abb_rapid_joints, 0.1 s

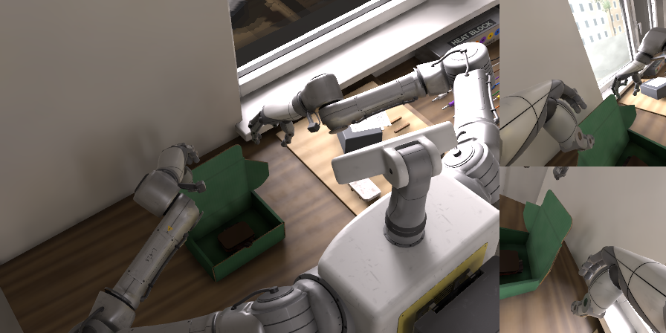R joints 57 64 -76 110 43 -31 42, 673 -191 971, 14 11 -98, 77 61 17, 54, tips 13 16 134, 26 86 135, 7 86 135, -11 44 72. L joints 47 55 -50 124 43 -47 53, 627 77 1092, 13 -40 -91, -81 49 -33, 54, tips 13 -16 134, 25 -86 135, 7 -86 135, -11 -44 71. Torso joints 799. Base. Camera -392 584 2383, 55 -36 -75, -62 -78 -8
T_ROB_R: MoveAbsJ [56.7,64.0,-75.7,110.4,42.8,-31.5,42.1], vmax, fine, tool0;
T_ROB_R: g_MoveTo 54.1;
T_ROB_R: Set_thumb [12.9,15.9,134.0];
T_ROB_R: Set_index [25.6,86.4,135.3];
T_ROB_R: Set_middle [6.9,86.1,135.4];
T_ROB_R: Set_ring [-10.9,43.5,71.7];
T_ROB_L: MoveAbsJ [46.8,54.7,-49.8,124.3,42.7,-47.3,52.5], vmax, fine, tool0;
T_ROB_L: g_MoveTo 53.5;
T_ROB_L: Set_thumb [12.9,-16.0,133.8];
T_ROB_L: Set_index [25.2,-85.6,135.2];
T_ROB_L: Set_middle [6.9,-85.9,135.2];
T_ROB_L: Set_ring [-11.1,-43.9,71.3];
Set_torso [798.6];
Set_base [0.0,0.0,0.0];

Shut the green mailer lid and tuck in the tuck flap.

T_ROB_R: MoveAbsJ [56.7,64.0,-75.8,110.3,42.8,-31.4,42.0], vmax, fine, tool0;
T_ROB_R: g_MoveTo 54.3;
T_ROB_R: Set_thumb [13.0,15.6,134.0];
T_ROB_R: Set_index [25.7,86.9,135.2];
T_ROB_R: Set_middle [6.9,86.4,134.9];
T_ROB_R: Set_ring [-10.9,43.5,71.9];
T_ROB_L: MoveAbsJ [48.5,50.9,-49.5,122.7,41.5,-55.1,60.6], vmax, fine, tool0;
T_ROB_L: g_MoveTo 53.2;
T_ROB_L: Set_thumb [13.2,-15.7,133.9];
T_ROB_L: Set_index [25.1,-85.7,135.2];
T_ROB_L: Set_middle [7.0,-85.8,135.2];
T_ROB_L: Set_ring [-11.0,-43.9,71.4];
